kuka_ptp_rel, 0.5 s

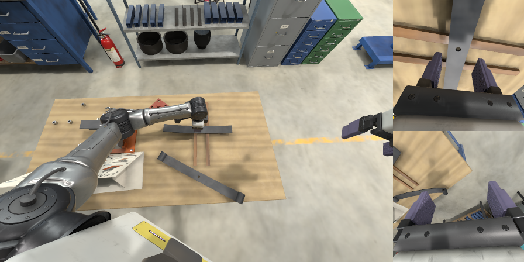R joints 115 54 -112 99 -76 87 -139, 530 -330 1237, 0 0 -100, 0 -100 0, 94. L joints 42 31 -62 93 50 -91 -12, 495 166 901, 0 1 -100, 90 44 0, 55. Torso joints 472. Base. Camera 211 26 1596, 33 17 -93, 46 -89 0

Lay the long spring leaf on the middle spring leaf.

R: PTP_REL {A1 0.01, A2 0.04, A3 -0.01, A4 0.05, A5 0.00, A6 0.02, A7 0.01}
L: PTP_REL {A1 -1.06, A2 -0.54, A3 -0.38, A4 -1.81, A5 -0.97, A6 2.24, A7 -0.78}
